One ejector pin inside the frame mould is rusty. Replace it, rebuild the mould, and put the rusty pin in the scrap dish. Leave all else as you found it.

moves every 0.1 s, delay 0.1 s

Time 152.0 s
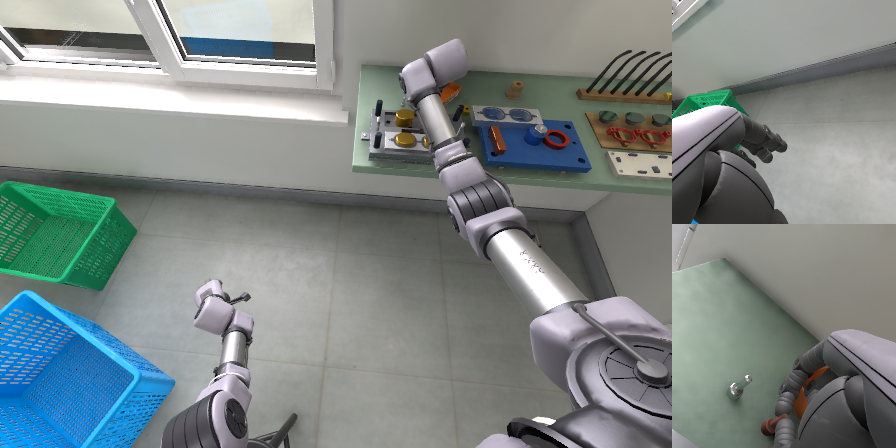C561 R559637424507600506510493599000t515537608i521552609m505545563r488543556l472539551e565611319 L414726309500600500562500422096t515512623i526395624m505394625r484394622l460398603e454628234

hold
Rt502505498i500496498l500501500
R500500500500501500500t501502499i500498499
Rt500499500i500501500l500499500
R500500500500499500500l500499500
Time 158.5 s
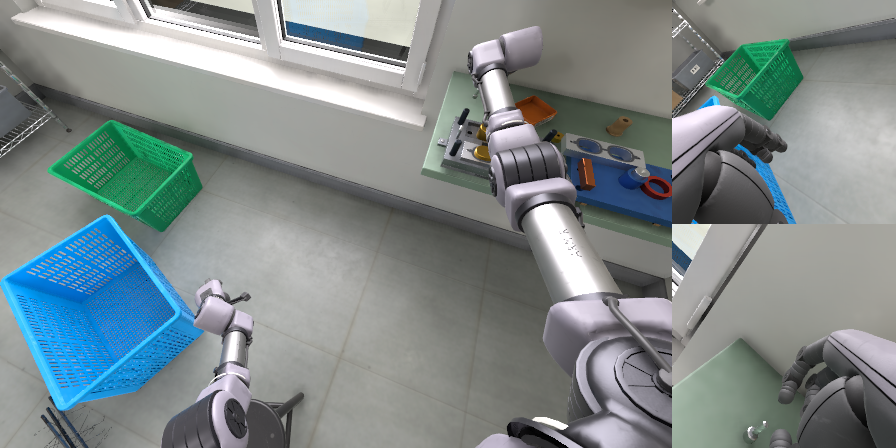C561 R604630436512598516524481595011t515528608i523565610m505543574r489540566l473538559e577594325 L414726309500600500562500422096t515512623i526395624m505394625r484394622l460398603e454628234

hold
R500500500
hold
R500501500
R500507500
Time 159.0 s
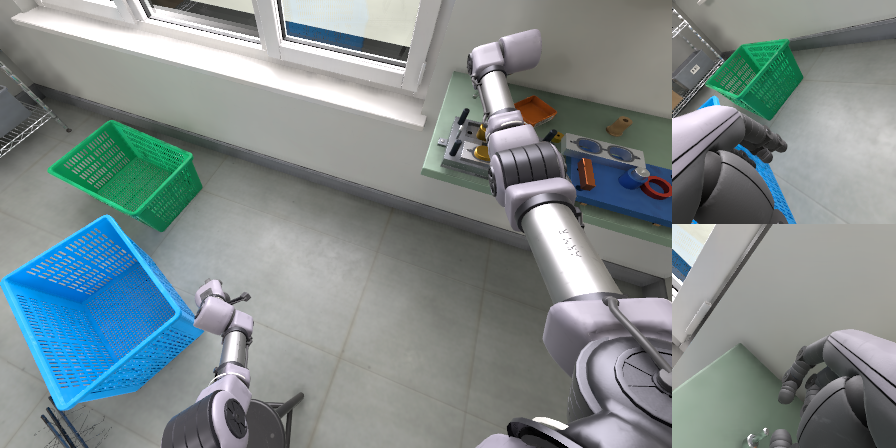C561 R604631437512598519522479595011t515528608i522565610m505543574r489540566l473538559e577594325 L414726309500600500562500422096t515512623i526395624m505394625r484394622l460398603e454628234

R500513500
R500514500
R500512500
hold
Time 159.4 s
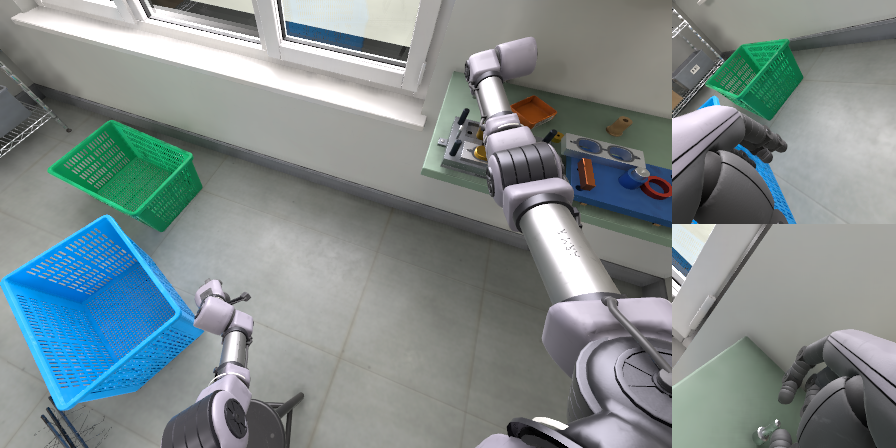C561 R604635437512598519522479595011t515528608i522565610m505543574r489540566l473538559e576594325 L414726309500600500562500422096t515512623i526395624m505394625r484394622l460398603e454628234

R500502500
hold
R500500500
Rt500502500i500498500
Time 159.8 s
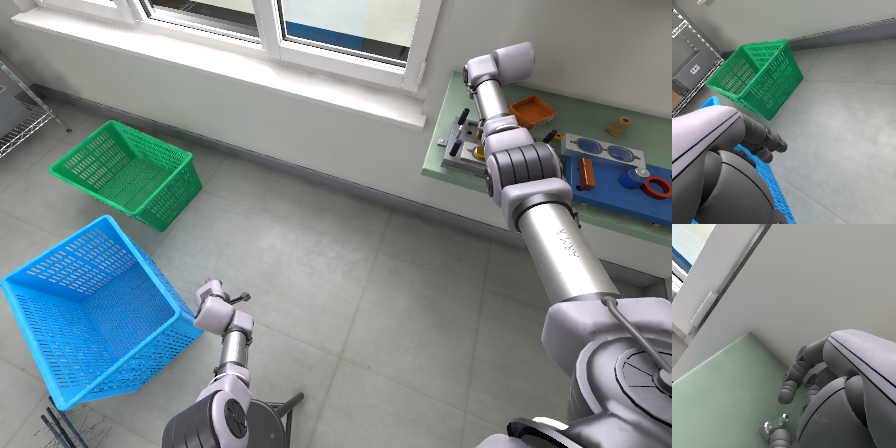C561 R604637437512598519522479595011t515528608i522565610m505543574r489540566l473538559e576594325 L414726309500600500562500422096t515512623i526395624m505394625r484394622l460398603e454628234

Rt500505500i499495500
R500500500500501500500
Ri500495500
R500500500499499500500i500495500
Rt500502500i500495500
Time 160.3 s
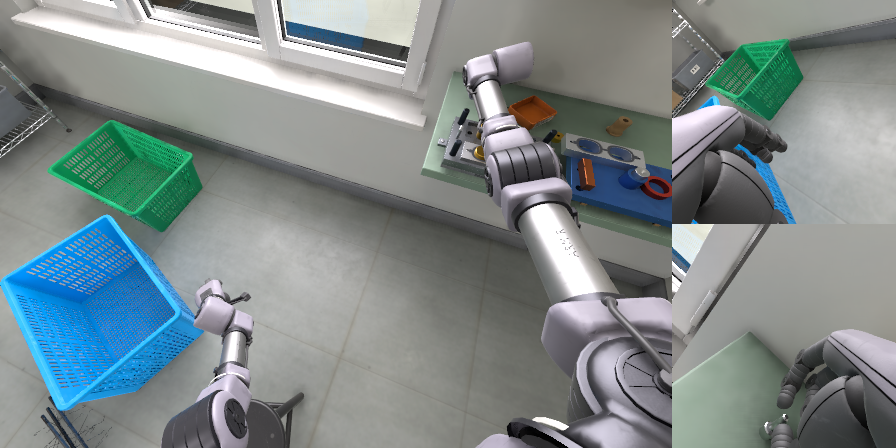C561 R604637437512598519523479595004t515533608i522560610m505543574r489540566l473538559e576594325 L414726309500600500562500422096t515512623i526395624m505394625r484394622l460398603e454628234

R500499501500500500500i500495500
R500500500t500503501i500495500
Rt500504500i500495499
Rt500504500i500496500
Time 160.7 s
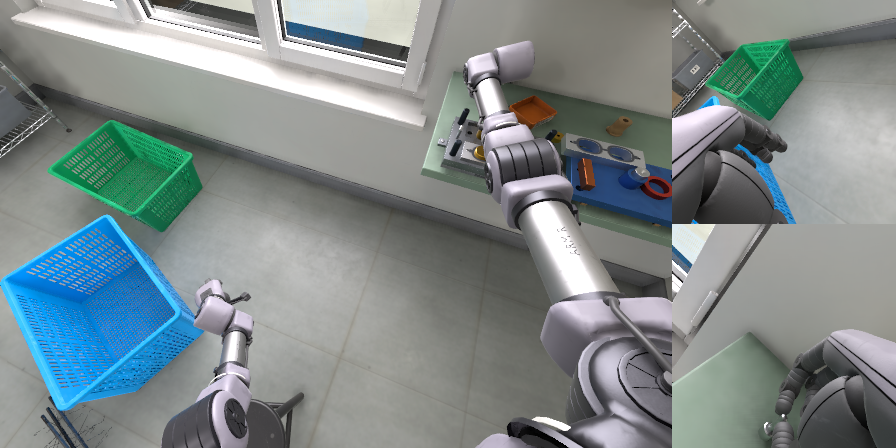C561 R604637437512598518522479595000t515534608i521554610m505543574r489540566l473538559e575593326 L414726309500600500562500422096t515512623i526395624m505394625r484394622l460398603e454628234

R500499500t500501499i500498499
R500493500t501503498i500496497m500500498r500500498l500500499
R500487499t501506496i499494495m500500497r500500497l500500497
R499483493500501500500
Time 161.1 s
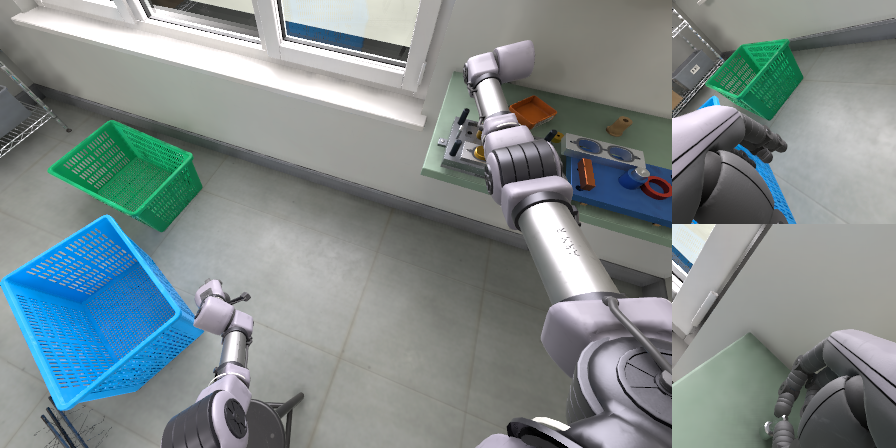C561 R604636437512598518522480595000t515535609i521552610m505544574r489540566l473538559e576594326 L414726309500600500562500422096t515512623i526395624m505394625r484394622l460398603e454628234

R496483485499502500500t501507497i499494497m500500497r500500497
R492486474498503501500m500500497r500500497l500500498
R488488465497504501500m500500497l500500498
R487490460496505501500m500500497r500500497l500500498
